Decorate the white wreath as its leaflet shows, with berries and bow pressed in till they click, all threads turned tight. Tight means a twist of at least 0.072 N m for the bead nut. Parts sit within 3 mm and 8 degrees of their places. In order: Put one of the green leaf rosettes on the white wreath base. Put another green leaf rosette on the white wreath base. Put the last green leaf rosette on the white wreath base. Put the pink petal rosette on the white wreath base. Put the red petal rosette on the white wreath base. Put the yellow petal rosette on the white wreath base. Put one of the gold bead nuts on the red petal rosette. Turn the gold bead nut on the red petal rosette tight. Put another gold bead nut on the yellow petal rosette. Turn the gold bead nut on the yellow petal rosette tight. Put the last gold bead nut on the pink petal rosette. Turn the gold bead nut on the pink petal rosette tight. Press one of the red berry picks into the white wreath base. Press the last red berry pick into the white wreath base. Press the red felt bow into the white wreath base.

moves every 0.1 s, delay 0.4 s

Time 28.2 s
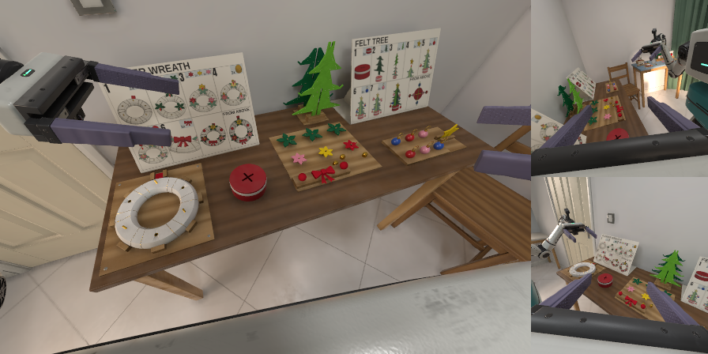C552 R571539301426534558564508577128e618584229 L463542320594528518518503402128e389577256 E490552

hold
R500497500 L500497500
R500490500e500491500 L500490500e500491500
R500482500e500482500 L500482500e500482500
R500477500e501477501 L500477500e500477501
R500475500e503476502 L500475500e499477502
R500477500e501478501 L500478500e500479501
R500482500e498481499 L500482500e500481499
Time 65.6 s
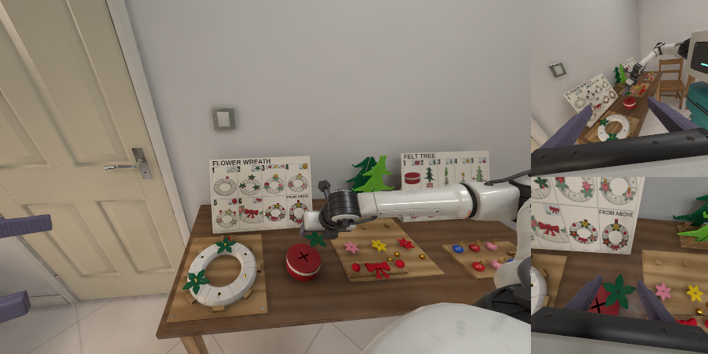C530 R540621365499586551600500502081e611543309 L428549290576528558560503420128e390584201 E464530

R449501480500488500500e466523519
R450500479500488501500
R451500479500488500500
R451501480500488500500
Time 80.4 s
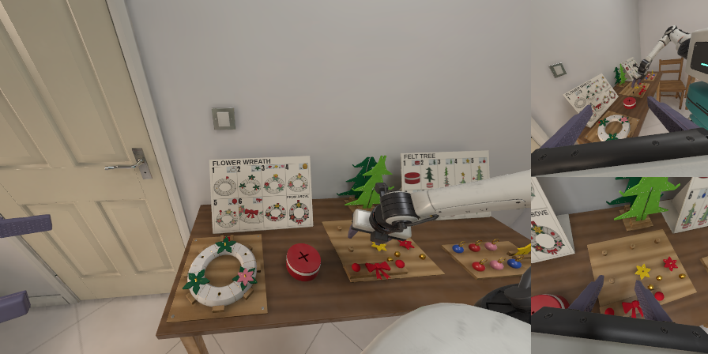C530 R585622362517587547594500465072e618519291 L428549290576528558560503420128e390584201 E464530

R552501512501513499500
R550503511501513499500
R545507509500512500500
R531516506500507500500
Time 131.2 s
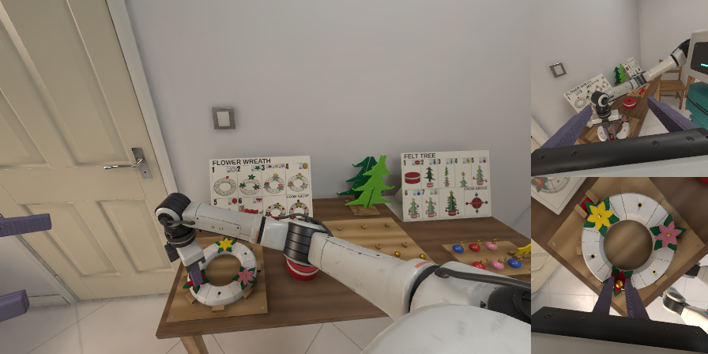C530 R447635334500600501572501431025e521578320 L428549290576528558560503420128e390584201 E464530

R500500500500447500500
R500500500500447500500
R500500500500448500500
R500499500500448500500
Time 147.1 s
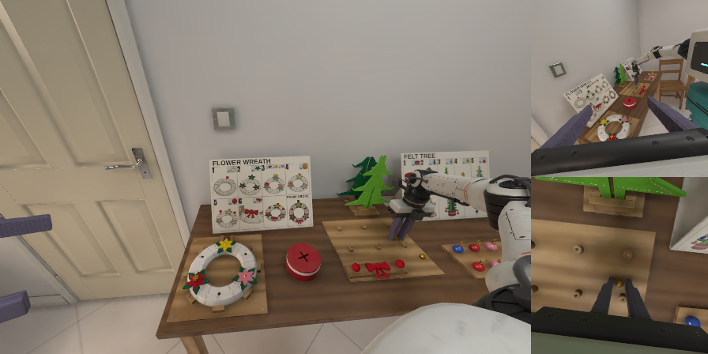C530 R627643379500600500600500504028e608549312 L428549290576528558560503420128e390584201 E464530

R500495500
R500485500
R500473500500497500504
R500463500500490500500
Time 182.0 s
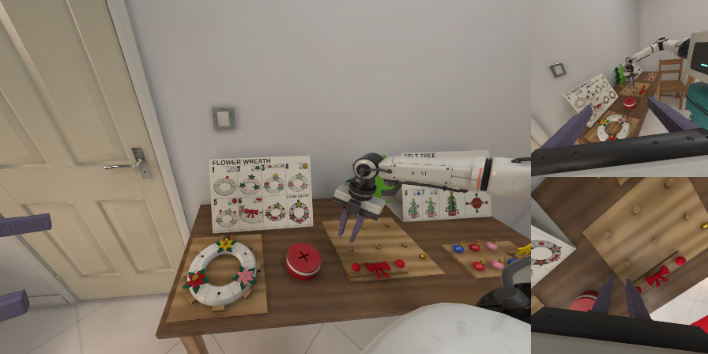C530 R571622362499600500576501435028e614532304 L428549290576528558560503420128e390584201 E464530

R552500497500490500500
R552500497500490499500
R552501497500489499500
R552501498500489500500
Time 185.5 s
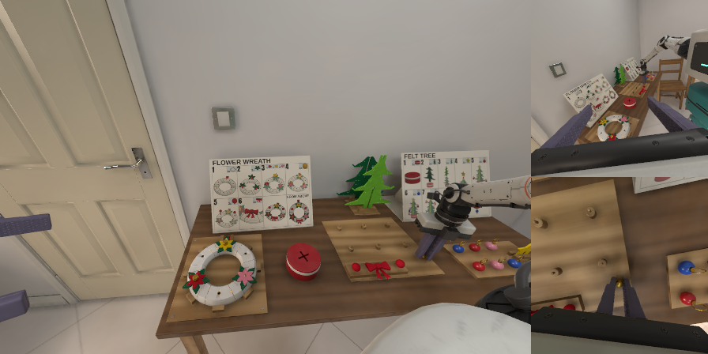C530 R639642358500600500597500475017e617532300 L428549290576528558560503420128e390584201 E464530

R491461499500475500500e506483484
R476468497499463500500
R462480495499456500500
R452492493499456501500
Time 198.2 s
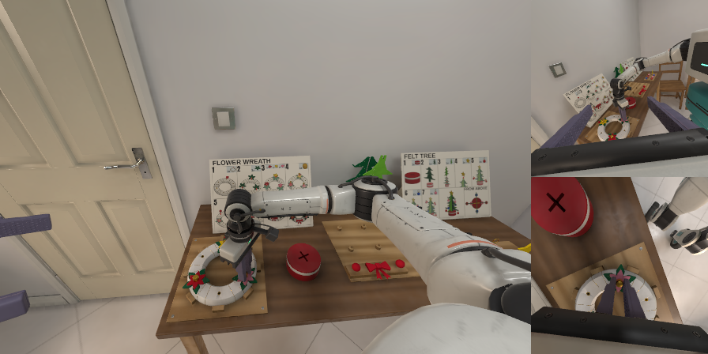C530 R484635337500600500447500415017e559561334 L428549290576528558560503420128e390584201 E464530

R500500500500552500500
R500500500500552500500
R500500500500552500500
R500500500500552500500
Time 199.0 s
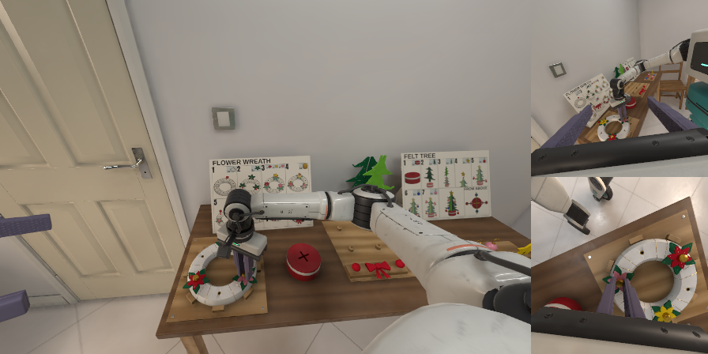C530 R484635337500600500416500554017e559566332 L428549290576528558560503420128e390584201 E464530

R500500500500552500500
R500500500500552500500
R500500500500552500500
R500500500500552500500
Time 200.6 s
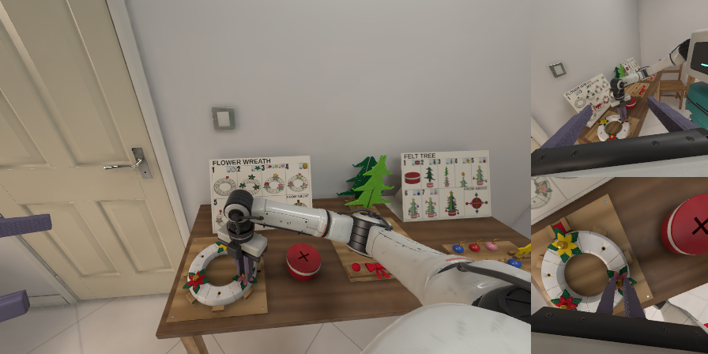C530 R484635337500600500576501435017e557581325 L428549290576528558560503420128e390584201 E464530

hold
hold
R500500500500499500510
R500500500500499500508
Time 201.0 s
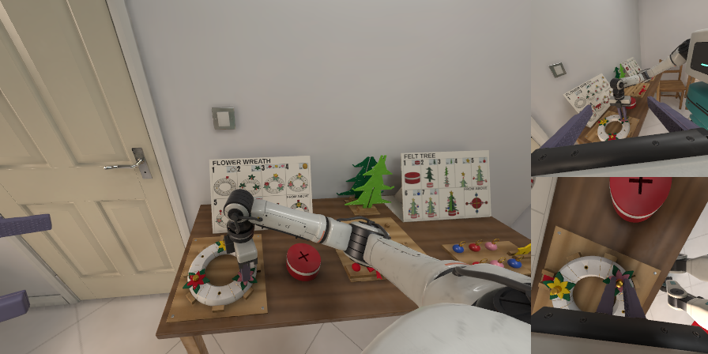C530 R484635337500600500529500404017e556584324 L428549290576528558560503420128e390584201 E464530

hold
hold
R500500500500497500500
R500500500500478500500
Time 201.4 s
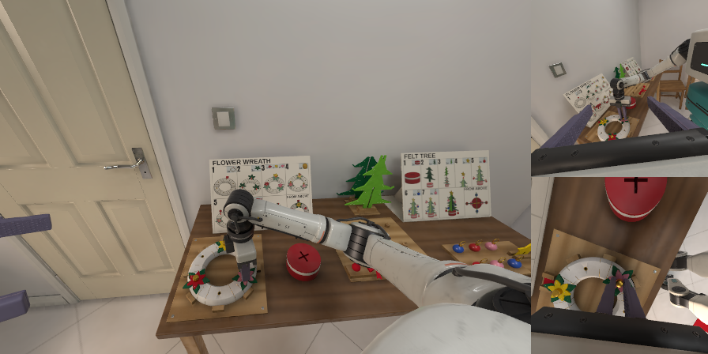C530 R484635337500600500529500404017e556584324 L428549290576528558560503420128e390584201 E464530

R500500500500458500500
R500500500500450500500
R500500500500448500500
R500500500500448500500
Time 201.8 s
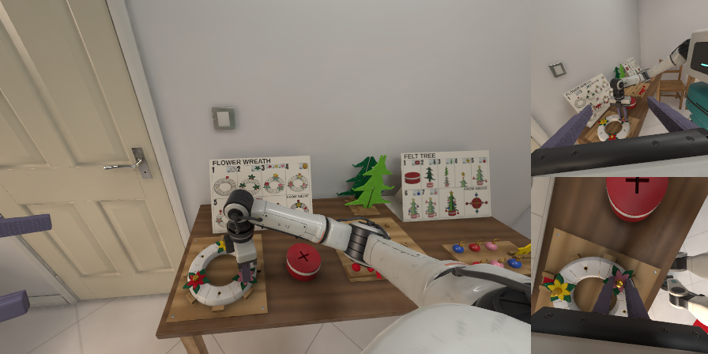C530 R484635337500600500535500406025e557583324 L428549290576528558560503420128e390584201 E464530

R499500500500448501500
R500500500500448501500
R500499500500448500500
R500499499500448500500
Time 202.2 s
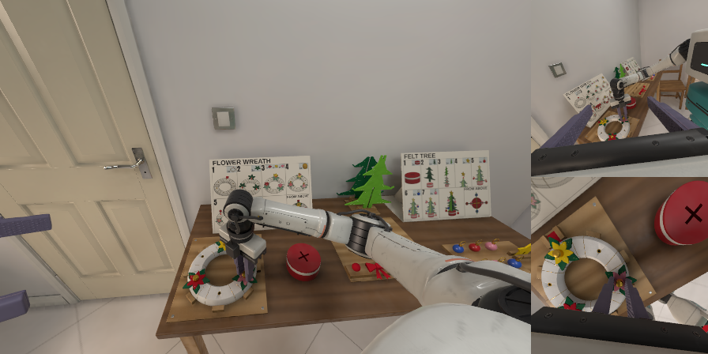C530 R484635337500600500585500448025e557580326 L428549290576528558560503420128e390584201 E464530

R500500500500448501500
R500500500500448501500
R500500500500448500500
R500500500500448500500
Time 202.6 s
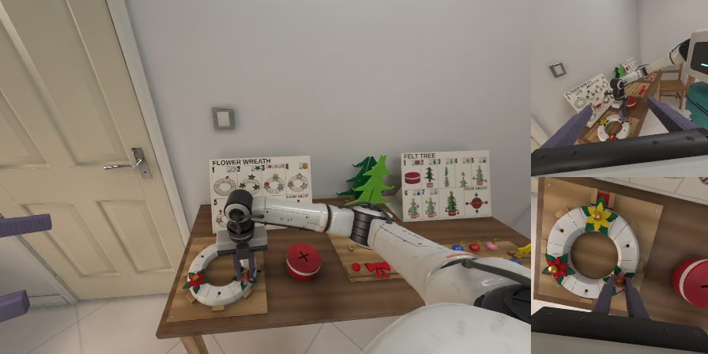C530 R484635337500600500594500534025e558574329 L428549290576528558560503420128e390584201 E464530

R500500500500448500500
R500499500500448500500
R500500500500448500500
R500500501500448500500
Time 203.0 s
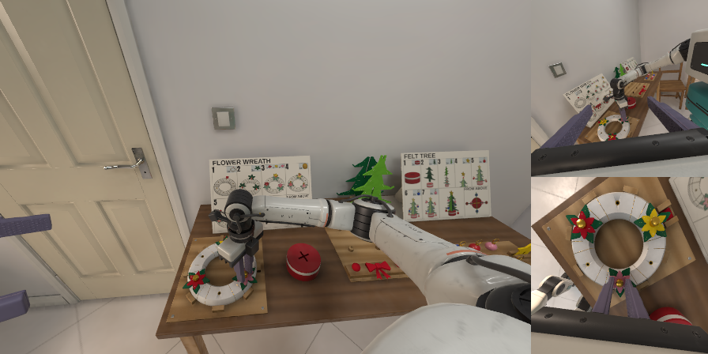C530 R484635337500600500550501587025e559571330 L428549290576528558560503420128e390584201 E464530

R500500500500448500500
R500499500500448500500
R500499500500448500500
R500500500500448500500
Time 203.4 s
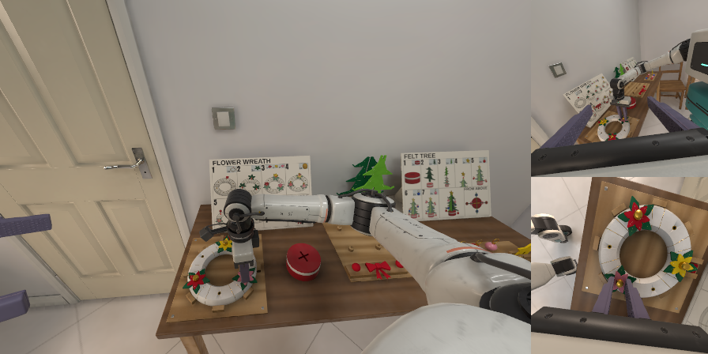C530 R484635337500600500473500596025e559568332 L428549290576528558560503420128e390584201 E464530

R500500500500447500500
R500500500500447500500
R500500500500448500500
R500500500500448500500
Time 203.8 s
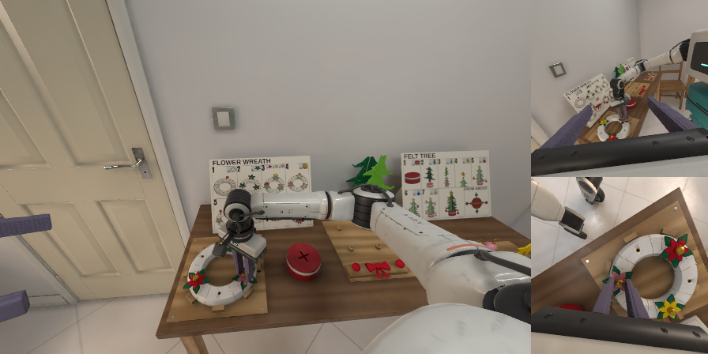C530 R484635337500600500412500548025e559565333 L428549290576528558560503420128e390584201 E464530

R500500500500448500500
R500500500500448500500
R500500500500452500500
R500499500500470500500
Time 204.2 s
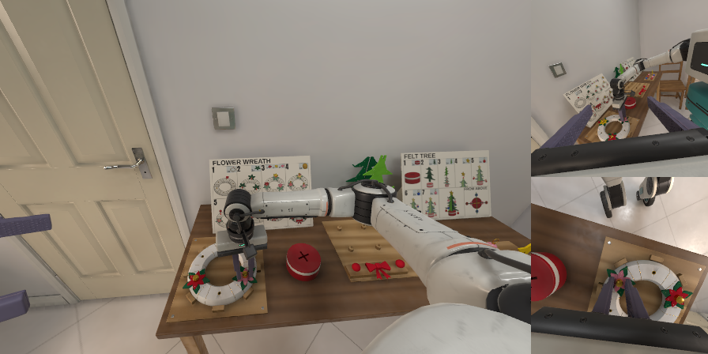C530 R484635337500600500405500470025e559563334 L428549290576528558560503420128e390584201 E464530

hold
hold
hold
R500501500500500500488
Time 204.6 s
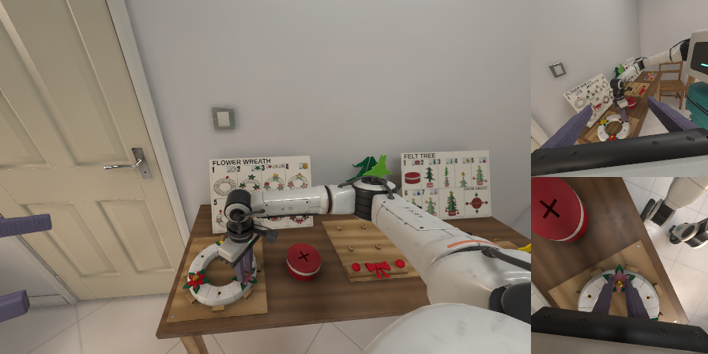C530 R484635337500600500458500409025e559560334 L428549290576528558560503420128e390584201 E464530

hold
hold
hold
hold
hold
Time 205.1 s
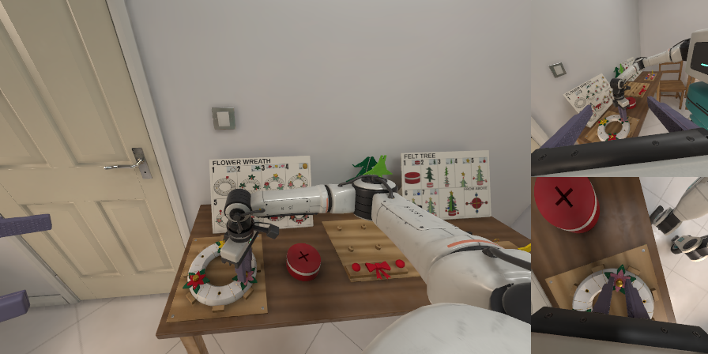C530 R484635337500600500462500408025e559560334 L428549290576528558560503420128e390584201 E464530

R500500500500512500500
R500500500500533500500
R500500500500547500500
R500500500500552500500
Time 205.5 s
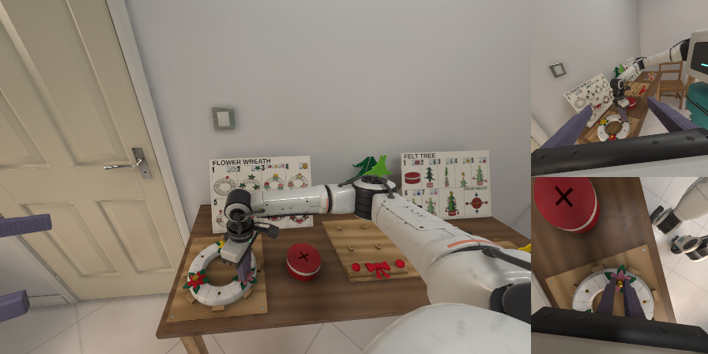C530 R484635337500600500461500408017e559560334 L428549290576528558560503420128e390584201 E464530

R500500500500552500500
R500500500500552500500
R500500500500552500500
R500500500499552500500
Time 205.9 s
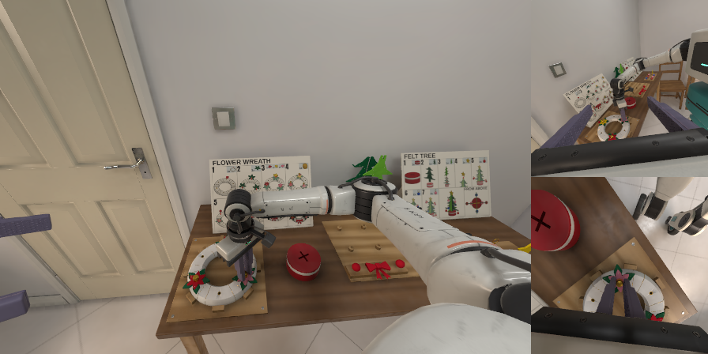C530 R484635337500600500420500440017e559562334 L428549290576528558560503420128e390584201 E464530

R500500500499552500500
R500500500500552500500
R500500500500552500500
R499500500500552500500
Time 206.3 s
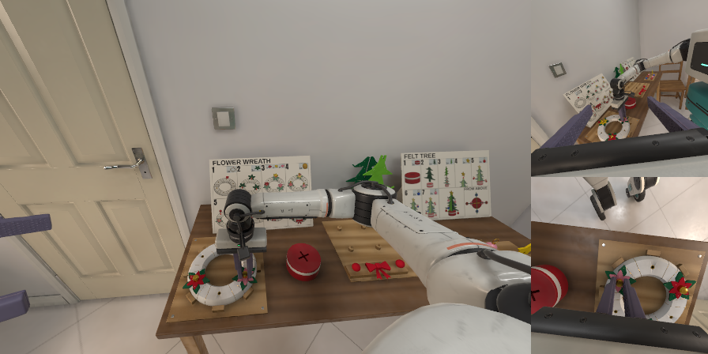C530 R484635337500600500401500515017e559565333 L428549290576528558560503420128e390584201 E464530

R499500500500552500500
R500500500500552500500
R500500500500552500500
R500500500500552500500
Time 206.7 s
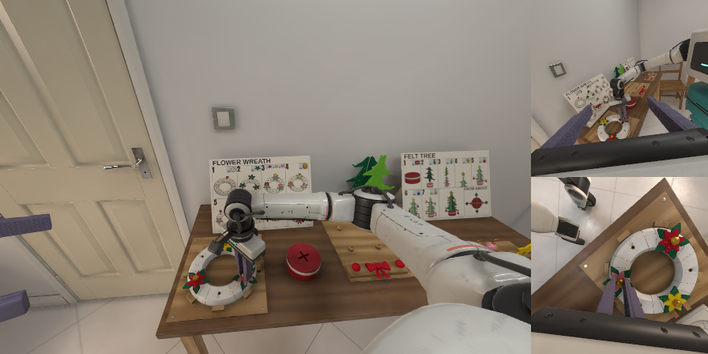C530 R484635337500600499434500575017e559567332 L428549290576528558560503420128e390584201 E464530

R500500500500553500500
R500500500500553500500
R500500500500552500500
R500500500500552500500
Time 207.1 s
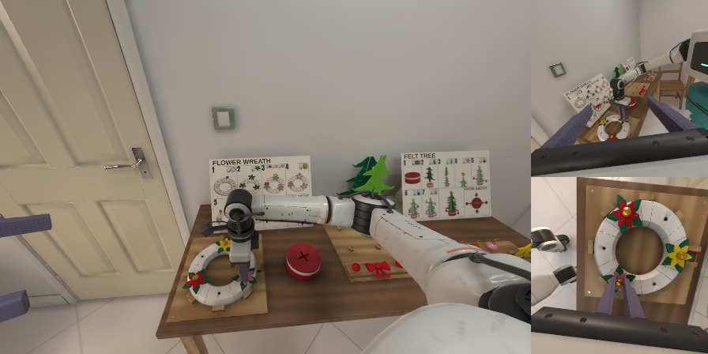C530 R484635337500600500508500600017e559570331 L428549290576528558560503420128e390584201 E464530

R500500500500552500500
R500500500500552500500
R500500500500552500500
R500500500500552500500
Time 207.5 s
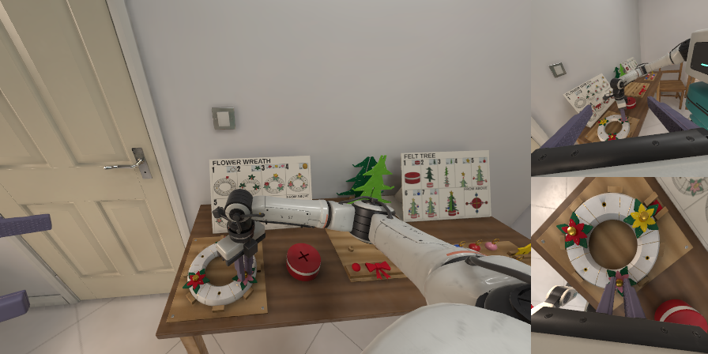C530 R484635337499600500583500555017e559574329 L428549290576528558560503420128e390584201 E464530

R500500500500552500500
R500500500499552500500
R500500500499552500500
R500500500500552500500e495514492
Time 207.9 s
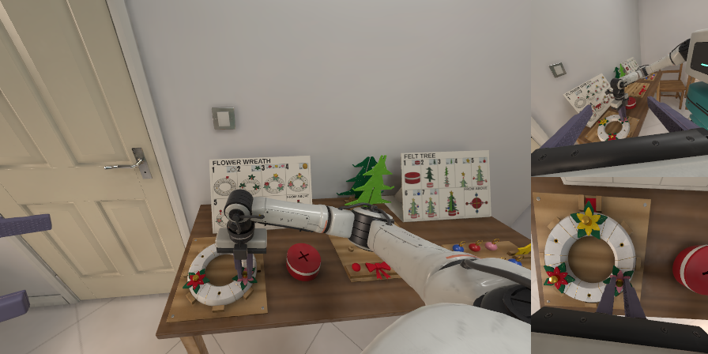C530 R484635337499600500599501489017e558577328 L428549290576528558560503420128e390584201 E464530

R500500500500540500500
R500500500500519500500
hold
hold
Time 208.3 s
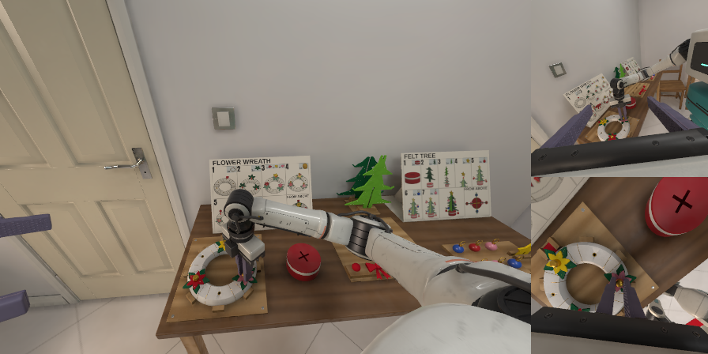C530 R484635337499600500561500421017e557581325 L428549290576528558560503420128e390584201 E464530

R500500500500500500510
R500500500500500500508
hold
hold
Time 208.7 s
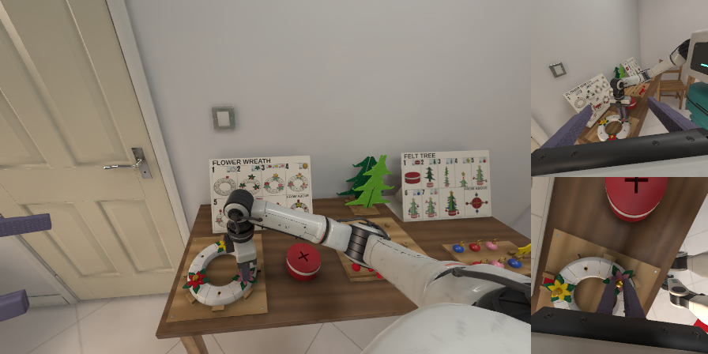C530 R484635337499600500529500404017e556584323 L428549290576528558560503420128e390584201 E464530

R500500500500496500500
R500500500500477500500
R500500500500458500500
R500500500500449500500
R500500500500447500500
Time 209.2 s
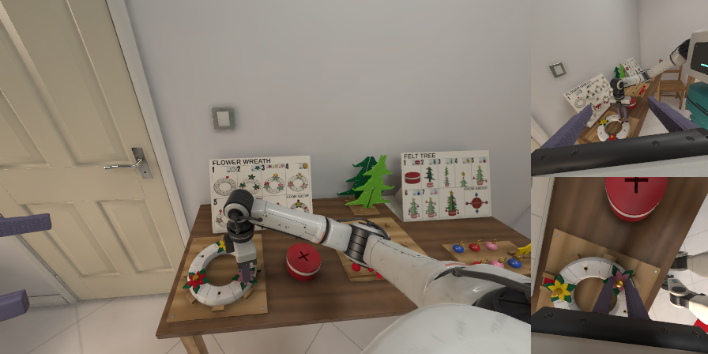C530 R484635337499600500530500404025e556584323 L428549290576528558560503420128e390584201 E464530

R500500500500447500500
R500500500500447500500
R500500500500447500500
R500500500500448501500
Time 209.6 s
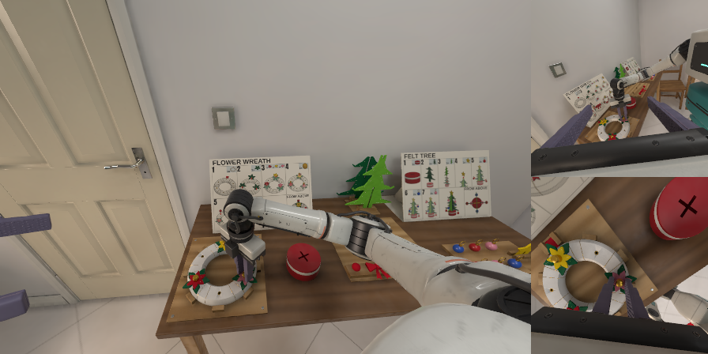C530 R484635337500600500580500441025e557581326 L428549290576528558560503420128e390584201 E464530

R500500499500448501500
R500500500500447500500
R500500500500447500500
R500500500500447500500
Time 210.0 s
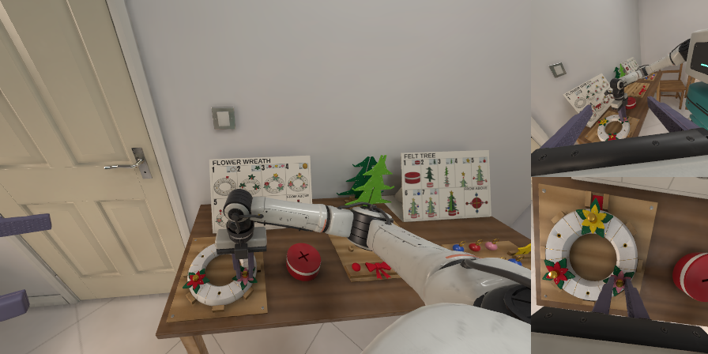C530 R484635337500600500598500517025e558576328 L428549290576528558560503420128e390584201 E464530

R500499500500447500500
R500500500500447501500
R500500500500448501500
R500500500500448500500
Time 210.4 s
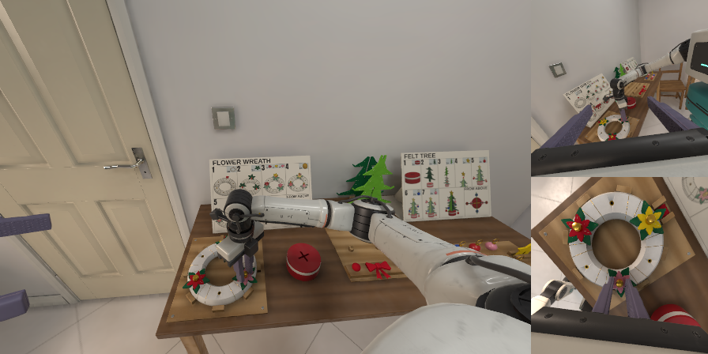C530 R484635337500600500556500583025e559572330 L428549290576528558560503420128e390584201 E464530

R500500501500447500500
R500500500500447500500
R500500500500447500500
R500500500500447500500
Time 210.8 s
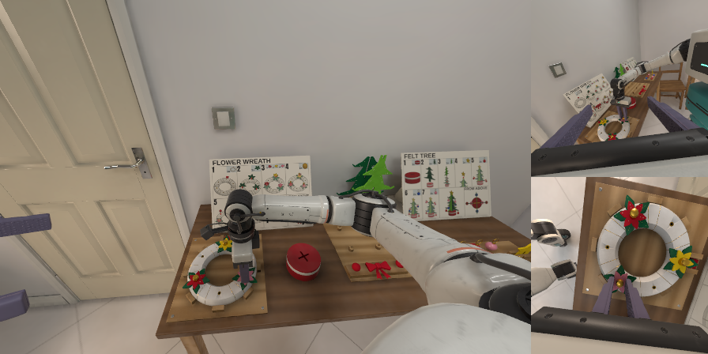C530 R484635337499600500478500598025e559569331 L428549290576528558560503420128e390584201 E464530

R500500500500448500500
R500499500500448500500
R500500500500447500500
R500500500500450500500
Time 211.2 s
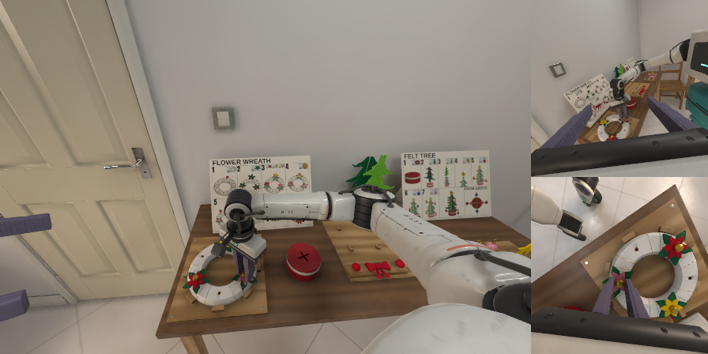C530 R484635337500600500414500551025e559566333 L428549290576528558560503420128e390584201 E464530

R500500500500470500500
R500500500500490500500
hold
hold
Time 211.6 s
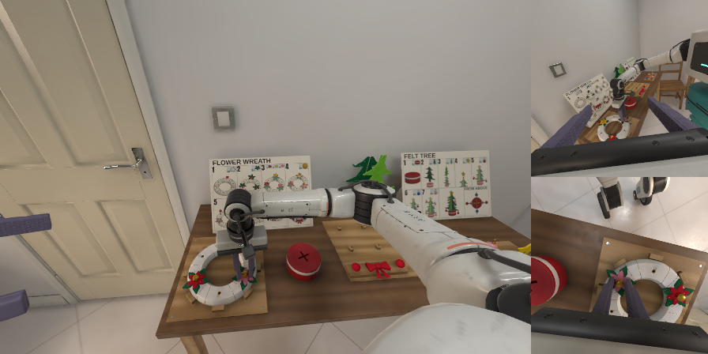C530 R484635337500600500403500474025e559563333 L428549290576528558560503420128e390584201 E464530

R500500500500500500475
hold
hold
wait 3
R500500500500504500500
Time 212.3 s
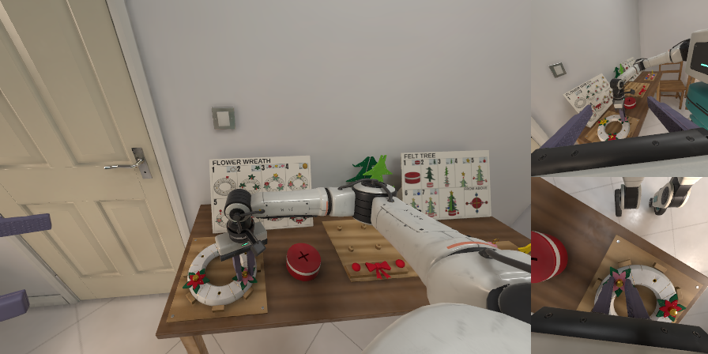C530 R484635337500600500410500457025e559563334 L428549290576528558560503420128e390584201 E464530

R500500500500523500500
R500500500500542500500
R500500500500550500500
R500500500500552500500
